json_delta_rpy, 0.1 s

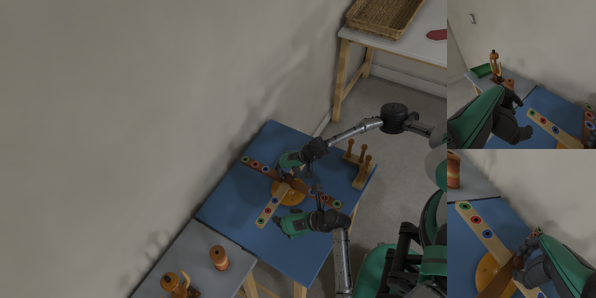R 597 -69 118, -1 0 -100, 99 13 0, 22, tips 17 29 124, 25 66 125, 6 65 125, -10 43 56, -22 42 51. L 533 146 234, 46 -45 -77, -71 -71 0, 28, tips 16 -17 125, 16 -77 126, 7 -43 74, -10 -40 66, -21 -39 59. Base. Camera 314 674 1401, 36 -48 -80, -89 -43 -15

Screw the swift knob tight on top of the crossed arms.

{"right": {"rotation": {"roll": -0.4, "pitch": 0.1, "yaw": -11.7}, "grip": 0.07}}
